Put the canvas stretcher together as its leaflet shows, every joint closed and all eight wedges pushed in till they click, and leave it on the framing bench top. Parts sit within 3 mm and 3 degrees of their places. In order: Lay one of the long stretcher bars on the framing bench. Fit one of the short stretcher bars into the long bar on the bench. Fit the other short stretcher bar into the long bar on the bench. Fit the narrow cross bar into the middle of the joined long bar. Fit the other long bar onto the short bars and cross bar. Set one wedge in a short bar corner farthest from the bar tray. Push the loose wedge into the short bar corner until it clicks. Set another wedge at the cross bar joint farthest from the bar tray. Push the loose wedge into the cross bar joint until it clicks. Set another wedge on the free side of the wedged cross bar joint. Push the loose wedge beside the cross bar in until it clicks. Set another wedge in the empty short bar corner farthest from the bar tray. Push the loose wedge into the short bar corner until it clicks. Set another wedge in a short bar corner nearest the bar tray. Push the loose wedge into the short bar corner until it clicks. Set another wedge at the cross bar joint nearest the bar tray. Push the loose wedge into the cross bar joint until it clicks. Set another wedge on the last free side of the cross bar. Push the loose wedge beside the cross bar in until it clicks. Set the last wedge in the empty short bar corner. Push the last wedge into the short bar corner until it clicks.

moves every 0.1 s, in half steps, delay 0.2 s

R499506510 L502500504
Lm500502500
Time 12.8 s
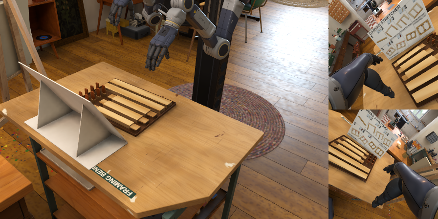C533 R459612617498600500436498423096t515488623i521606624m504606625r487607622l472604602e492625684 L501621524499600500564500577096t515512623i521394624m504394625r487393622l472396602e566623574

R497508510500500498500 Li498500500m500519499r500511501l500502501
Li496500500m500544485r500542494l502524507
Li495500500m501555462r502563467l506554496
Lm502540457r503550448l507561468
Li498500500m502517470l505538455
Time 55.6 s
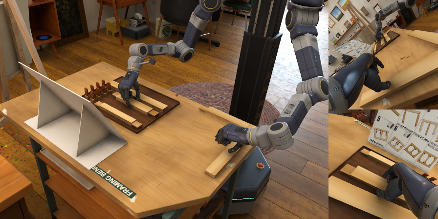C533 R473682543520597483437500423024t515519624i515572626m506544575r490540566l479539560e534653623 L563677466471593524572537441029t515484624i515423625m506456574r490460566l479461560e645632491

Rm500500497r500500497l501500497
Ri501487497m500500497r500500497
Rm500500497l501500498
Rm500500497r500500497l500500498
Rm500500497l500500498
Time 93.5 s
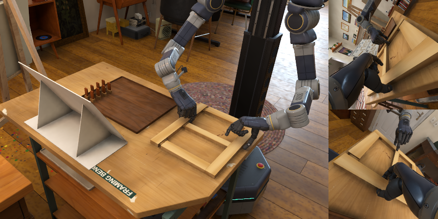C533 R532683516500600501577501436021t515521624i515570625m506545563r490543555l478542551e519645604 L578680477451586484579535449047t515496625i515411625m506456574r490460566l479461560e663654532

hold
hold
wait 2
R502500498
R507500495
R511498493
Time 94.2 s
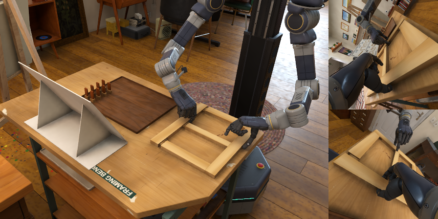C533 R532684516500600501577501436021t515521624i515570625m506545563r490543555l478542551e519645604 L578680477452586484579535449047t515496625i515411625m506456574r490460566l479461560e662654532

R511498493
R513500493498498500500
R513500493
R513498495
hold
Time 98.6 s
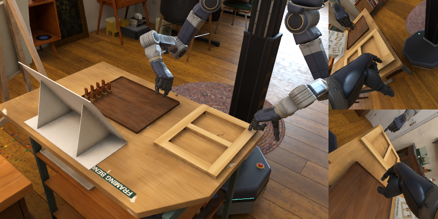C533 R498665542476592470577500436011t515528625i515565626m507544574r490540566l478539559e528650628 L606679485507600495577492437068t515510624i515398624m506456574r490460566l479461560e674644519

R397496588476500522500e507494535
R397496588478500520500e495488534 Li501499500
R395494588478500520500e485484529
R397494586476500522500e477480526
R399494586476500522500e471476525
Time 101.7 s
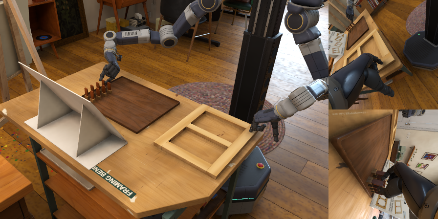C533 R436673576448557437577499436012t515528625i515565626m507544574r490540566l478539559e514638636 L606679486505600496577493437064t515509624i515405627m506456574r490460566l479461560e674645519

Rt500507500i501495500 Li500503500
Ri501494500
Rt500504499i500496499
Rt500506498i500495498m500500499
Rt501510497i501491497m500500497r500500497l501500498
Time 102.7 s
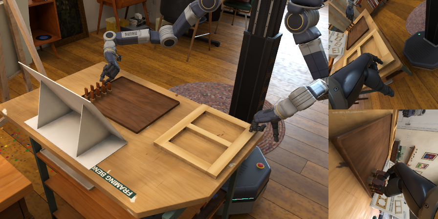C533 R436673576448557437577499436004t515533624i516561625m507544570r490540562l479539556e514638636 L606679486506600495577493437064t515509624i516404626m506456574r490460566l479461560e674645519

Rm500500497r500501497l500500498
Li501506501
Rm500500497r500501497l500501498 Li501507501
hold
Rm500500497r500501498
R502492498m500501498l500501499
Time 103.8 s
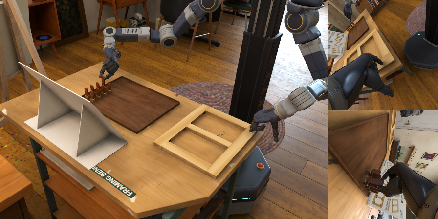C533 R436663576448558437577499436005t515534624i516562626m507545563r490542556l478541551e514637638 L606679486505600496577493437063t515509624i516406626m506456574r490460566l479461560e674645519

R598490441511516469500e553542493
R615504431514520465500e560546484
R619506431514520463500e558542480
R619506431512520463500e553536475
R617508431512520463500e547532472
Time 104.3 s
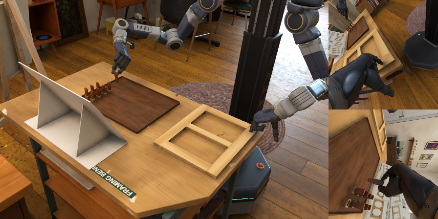C533 R458657564456575450566489426005t515533624i516561625m507545563r489542556l478541551e527647636 L606679486506600496577493437063t515509624i515406626m506456574r490460566l479461560e674645519

R617508431514520461500e541526470
R617508431514520461500e537522470
R617508431514520463500e535518471
R617510431514520463500
R615510433514520463500
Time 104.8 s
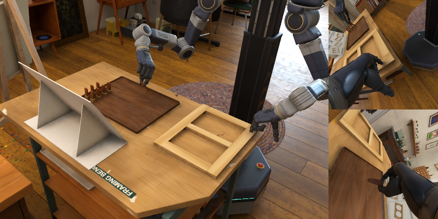C533 R491660546478592467545480413005t515533624i516561625m507545563r489542556l478541551e538654628 L606679486505600496577493437063t515509624i515406626m506456574r490460566l479461560e674645519

R615510433514520463500
R615510433512520461500
R615512433512520461500
R615512435514520463500e490500477
R615512435514520463500e482496474
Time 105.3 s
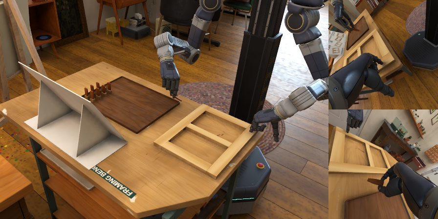C533 R524664528507598481520480404005t515533624i516561625m507545563r489542556l478541551e543656620 L606679486505600496577493437063t515509624i515406626m506456574r490460566l479461560e674645519

R613512435514522463500e479496466
R615512433514522463500e480494458
R615514433512522463500e481492452
R611516437512520463500
R593524449511518469500
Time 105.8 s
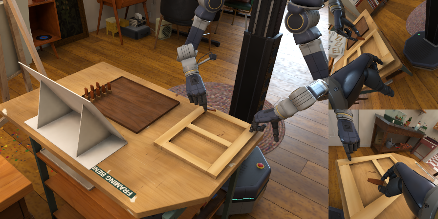C533 R556667510537592491496492400005t515533624i516561625m507545563r489542556l478541551e537654610 L606679486505600496577493437063t515509624i515406626m506456574r490460566l479461560e674645519

R572534463506514477500
R540550484503508486500
R514562499
R502550504
R500532504
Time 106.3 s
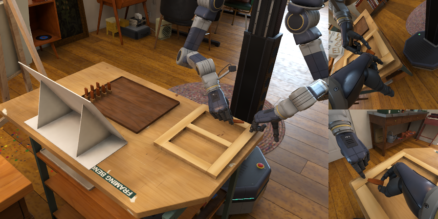C533 R577677500555583493484502401005t515533624i516561625m507545563r489542556l478541551e539655605 L606679486505600496577493437063t515509624i515406626m506456574r490460566l479461560e674645519

hold
R498504502
hold
hold
hold
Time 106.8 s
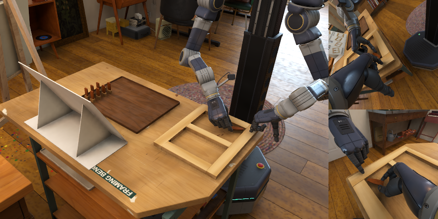C533 R577683501555583493484502401005t515533624i516561625m507545563r489542556l478541551e541655607 L606679486505600496577493437063t515509624i515406626m506456574r490460566l479461560e674645519

hold
hold
R498500502
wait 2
Li501506501
hold
R502500502
R508504501500504502500
R514506499502506502500
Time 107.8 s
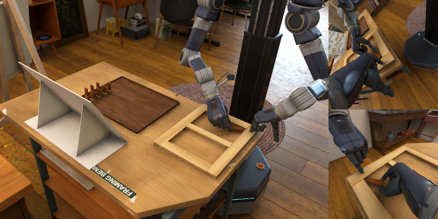C533 R576683501555583493484502401005t515533624i516561625m507545563r489542556l478541551e541655607 L606679486505600496577493437063t515509624i516406626m506456574r490460566l479461560e674645519

R514504497502504500500
R511500495
R506500497
Li500506501
hold
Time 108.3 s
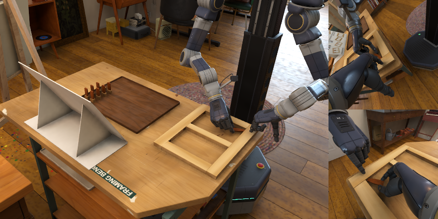C533 R579684500554584492481503402005t515533624i516561625m507545563r489542556l478541551e542655606 L606679486505600496577493437063t515509624i516406626m506456574r490460566l479461560e674645519

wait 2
R506498501
R512498499502500500500
R510498497
R506500497
Li501505501
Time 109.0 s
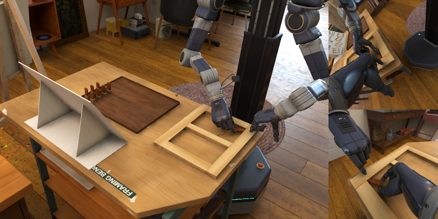C533 R581684499554584493481504402005t515533624i516561625m507545563r489542556l478541551e541655604 L606679486505600496577493437063t515509624i515406627m506456574r490460566l479461560e674645519

R502498500t502508498i501491497
Rt500503499i500497499
R500500500t500499500i500501500
R500500500t500498500i500502500 Li500504501
Rt500497500i500503500
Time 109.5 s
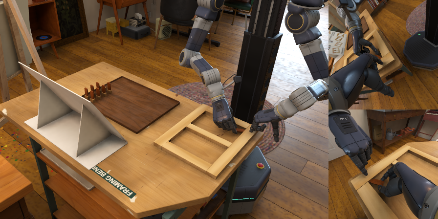C533 R581684499554584493481504402006t515532624i516562625m507545563r489542556l478541551e541655604 L606679486505600496577493437063t515509624i516406627m506456574r490460566l479461560e674645519

Ri500503500
R500494502m500500501r500500501l500500501 Li500503500
R496468504t500498500m500499505r500500503l500500503 Li500502500
R489440507i499500500m500500506r500499504l500499503 L502502500i500501500
R476430516499498506500m499500506r500498507l501498505e479492494 L498490500
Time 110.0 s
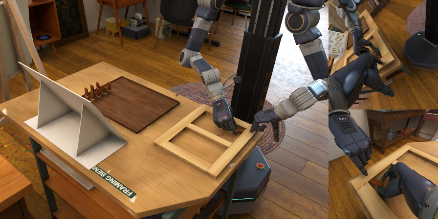C533 R581683499554584493481504402011t515529624i516566626m507545564r490542557l478541552e540655603 L606679486505600496577493437064t515509624i515406627m506456574r490460566l479461560e674645519

R461432526497494512500m499501504r500500504l501499503e478494504 L486480499
R433454546492486521500m500500502r500500503l500500503e493502531 L446482499502500502500i500496499
R407476563489480531500m500500502r500500502l500500502e515510556 L410492497505500507500i500492498
R396488572486478535500m500500502r500500502e532514561 L416510500505500507500i500492498
R394492574486478537500r500500502l501500501e543514556 L445528503
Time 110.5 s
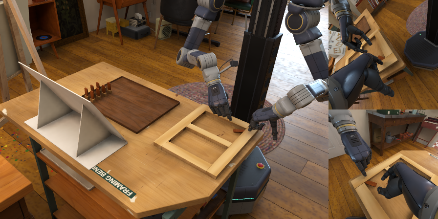C533 R569668506544590492488497401012t515528624i515566626m506545571r490541563l478540557e539655609 L598676485505600497577494437064t515509624i515404626m506456574r490460566l479461560e669643511

R394494574486476539500m500500502l501500501 L479534508500500504500
R396494574488476539500r500499501 L503532514
R396494574488476539500m500499501l500499501 L516520522
R394494574486476539500m500499501 L519506528
R392496576486478539500 L519500528
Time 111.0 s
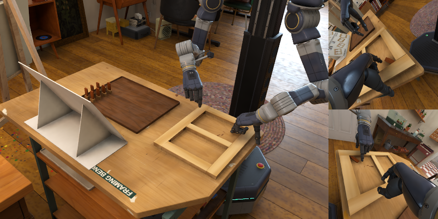C533 R539666525513598485511483402012t515528624i515566626m506544573r490541566l479540559e553658620 L589684486502600499577498437067t515509624i515398625m506456574r490460566l479461560e666645514

R392496576486478539500 L517500528
R392496576488476537500 L512500517
R392496576488478537500 L505500509
R392498574486478539500e463494525
R392498574486478539500
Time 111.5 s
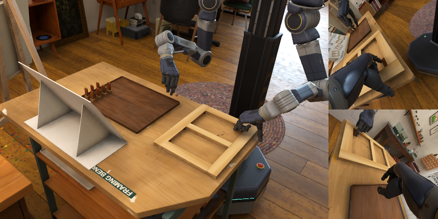C533 R508664544483594471539480410012t515528624i515566626m506544574r490540566l478539560e555658621 L593684492501600498578498437067t515509624i515397624m506456574r490460566l479461560e668648520

R392496576486478539500
R394496574486478539500
R392496574486478537500
R392496576486478537500
R392498574486478539500 L502498502500500500500
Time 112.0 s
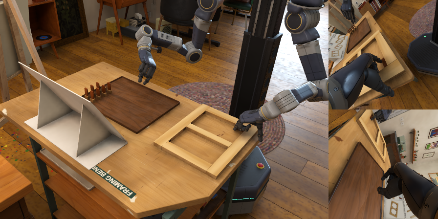C533 R478663563460578453563486423012t515528624i515566626m506544574r490540566l478539560e542654631 L593684492502600499578498437067t515509624i514398625m506456574r490460566l479461560e668648520

R397500566488480537500e434462538 Li501500500
R420512540491486527500
R442526512494492518500 Li502500500
R465534486 Li502501500
R478534478 L502500500i501502500
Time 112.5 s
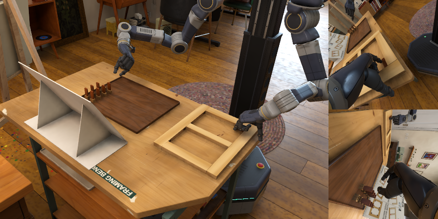C533 R451664578449559437577498436012t515528624i515566626m506544574r490540566l478539560e526646638 L593684493502600498578498437067t515509624i515398625m506456574r490460566l479461560e668648521

R490522483 Li501503501
R497510494 Li501504501
R500502498 Li501505502
Li500505501
Li500505501
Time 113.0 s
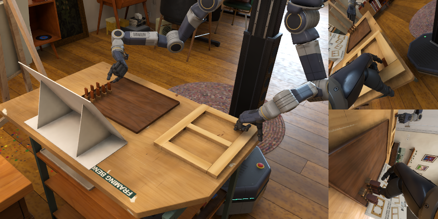C533 R446670574448557436578500437012t515528624i515566626m506544574r490540566l478539560e523645636 L593684492502600499578498437065t515509624i516401625m506456574r490460566l479461560e668648520

Li500504501
Li501503501
hold
R504498500
L504500500
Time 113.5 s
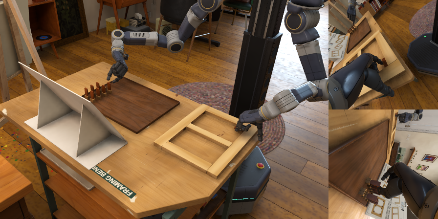C533 R446670574448557436577500437012t515528624i515566626m506544574r490540566l478539560e523645636 L593684492502600499578498437063t515509624i516407627m506456574r490460566l479461560e668648520

Li500501500
hold
Li501500500
Li501500500
R500500498500498502500 L498500502
R497506492502498502500 L490498503
R491510487504498502500 L483498510
R489512485 L482500522i499496499
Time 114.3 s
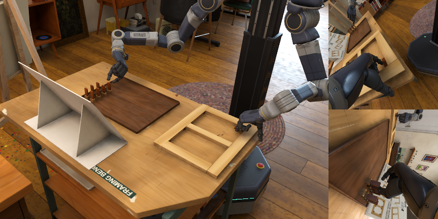C533 R446670573448557436578501437012t515528624i515566626m506544574r490540566l478539560e523645635 L593684492502600499578498437063t515509624i516407627m506456574r490460566l479461560e668648520

R491510489 L491500529i499492498e501504512
R496504496 L507500527i499491498
R500500498t501505500i501495500 L516500518t500490501i500507500
L513500507t500486500i500514500
Rt500505500i500494500 L510500499t500490500
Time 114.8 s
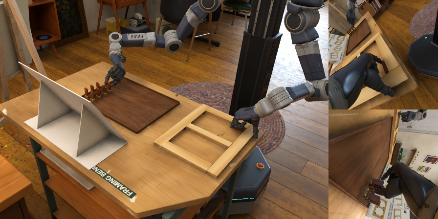C533 R443673570448558437578502438011t515528624i515565626m506544574r490540566l478539560e520644634 L591684498502600498578498437066t515509624i515399625m506456574r490460566l479461560e668649524

Rt500501500i500498500 L508500497t500503500i500505500
Rt501505498i501494498m500500499r500500499l501500499 L506498497t500495501i500505501m500500499r500500499l500500499
Rt501509497i502490496m500500497r500500497l501500497 Lt501474499i502524498m500500497r500500497l500500498
Rt501511496i502489496 L504498500502500502500t502458494i503537493l501500497
Rm500500497r500500497l501501497 Lt503459493i504538491m500500497r500500497
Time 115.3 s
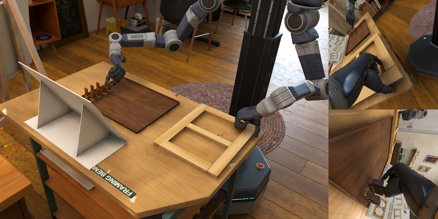C533 R443673570448558437578502438006t515531624i516561626m506544574r490540565l479539559e520644634 L593684498502600499578498437048t515498625i515415626m506456574r490460565l479461559e668649524

Rt500511497m500500497r500500497l501501497 L502498500502500502500i504539490m500500497r500500497l501499497
Rm500500497 Lt502462493m500500497r500500497
Rt501511497m500500497r500500497l500500498 Lm500500497r500500497l500500498
Lm500500497r500500497l500500498
Rm500500497r500501497l500500498 Lt501480499i502520498m500500499r500500499l500500499
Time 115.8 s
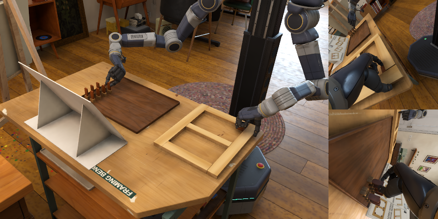C533 R443673570448558437578502438005t515532624i516560625m507544569r490540561l479540554e520644634 L593684498500600500578500437043t515494625i516416626m506456569r490460560l479460555e668649525

Lt501500500i501500500m500500502r500500502l500500501
Rm500500497r500501498l500501498 Lt500501500i500498500r500500502
Lt500502500i500497500
Rm500501498r500501499l500501499 L502500502t500503500i500497500
Lt500508500i500490500m500500501r500500502l501500501
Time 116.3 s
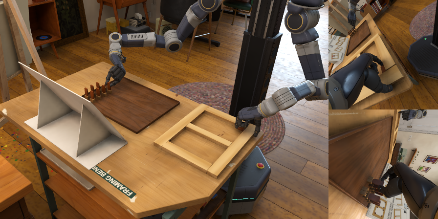C533 R443673570448558437578502438005t515532624i516560625m507544564r490541557l478541551e520644634 L593684498500600500578500437048t516497625i516413626m506456569r491460561l479460555e668649525

Lt500512499i500485499m500500503r500500503l500500502
Rm500500499r500501499l500501500 Lt499509499i499488499m500500504r499499503
Lr500500502l500500502
Lm500500502r500500502l500500502
Lr500500502
Lm500500501l500500502
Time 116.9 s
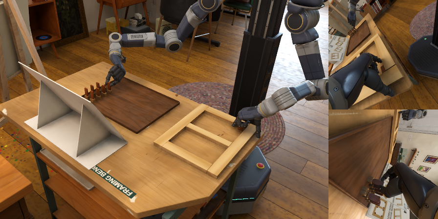C533 R443673570448558437578502438005t515532624i516560625m507545563r490542556l478542551e520644634 L593684498500600500578500437068t515509624i515397625m506456573r490460564l479461558e668650525

hold
hold
L500498502
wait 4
Re502506482
Re503512466
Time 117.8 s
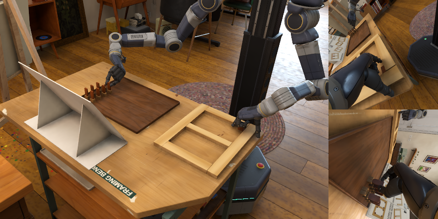C533 R443673570448558437578502438005t515532624i516560625m507545563r490542556l478542551e520644634 L592684498500600500578500437068t515509624i515397625m506456574r490460566l478461560e668650525

Re504512464
Re501510466
Re501508466
Re501504466
Re499504466
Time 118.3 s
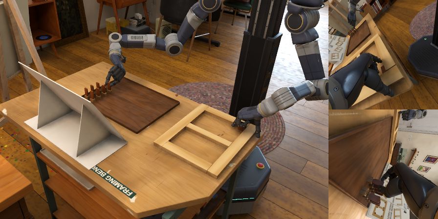C533 R443673570448558436578502438005t515532624i516560625m507545563r490542556l478542551e521647625 L592684498500600500578500437068t515509624i515397625m506456574r490460566l478461560e668650525

Re499502466
R502498500e499502468
R502472500 L501478494
R502436502 L502450484498500500500
R506418499498502498500 L500452456494498499500
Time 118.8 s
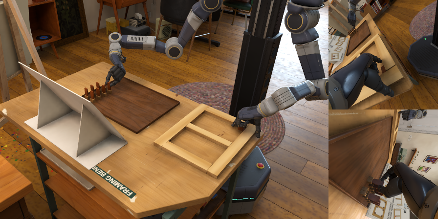C533 R443673570449558437578502438005t515532624i516560625m507545563r490542556l478542551e522647617 L592684498500600500578500437068t515509624i515397625m506456574r490460566l478461560e668649523

R515422491499504494500 L498472421490498499500
R545448472498514484500 L496488401490500499500
R579480450495528469500 L496492395488500501500
R603502436494536459500 L499502411488498501500
R611508433492538457500 L500516438e491476467
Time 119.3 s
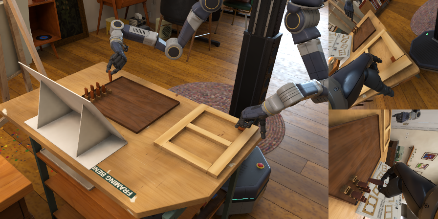C533 R450656566449562440573494432005t515532624i516560625m507545563r490542556l478542551e528651614 L592675479501600493578495437068t515509624i515397625m506456574r490460566l478461560e667641507

R611510433492540455500 L499522466494500499500
R609508430492540455500 L501522488
R609508430492538455500 L502516502
R609510432492538455500
R609510434492540455500 L500502502
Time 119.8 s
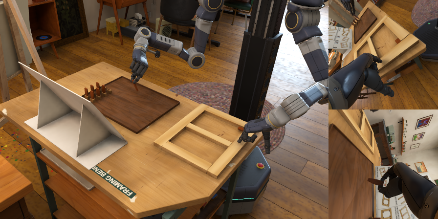C533 R480659548458578454535467412005t515532624i516560625m507545563r490542556l478542551e557658614 L591679467502599488578491438068t515509624i515397625m506456574r490460566l478461560e666638503

R609510432492540455500 L500502502500500500500
R605512434492540455500
R603512436492538457500
R599510437492536459500
R596508441494536459500 Li501501500
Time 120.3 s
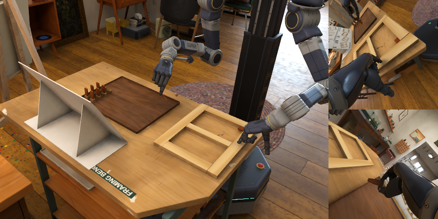C533 R510663530478590461485458411005t515532624i516560625m507545563r490542556l478542551e574657624 L591680467501599488578492438068t515509624i515397625m506456574r490460566l478461560e666638503

R592510445494536459500
R590510445494536461500
R592510443494536461500
R594510443494536459500 Li501501501
R594512443494536457500
